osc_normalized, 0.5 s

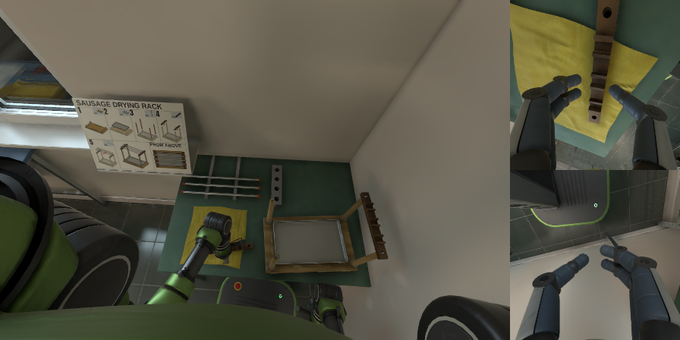R 104 -220 750, 7 0 -100, 100 0 7, 16, tips 0 -18 145, 12 16 146, -12 16 146. L 263 171 856, 19 6 -98, -93 -31 -20, 40, tips 0 29 145, 12 -28 146, -12 -27 147. Base. Camera 96 14 1825, 50 10 -86, 20 -98 0

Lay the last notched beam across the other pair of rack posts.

[0.000, 0.000, 0.000, 0.000, 0.000, 0.000, 0.75, 0.000, 0.000, 0.000, 0.000, 0.000, 0.000, 0.000, 0.000, 0.000, 0.003, -0.005, -0.182, -0.039, 0.129, 0.001, 0.42, 0.000, 0.005, 0.000, 0.000, -0.003, 0.001, 0.000, -0.007, 0.000, 0.000, 0.000, 0.000]
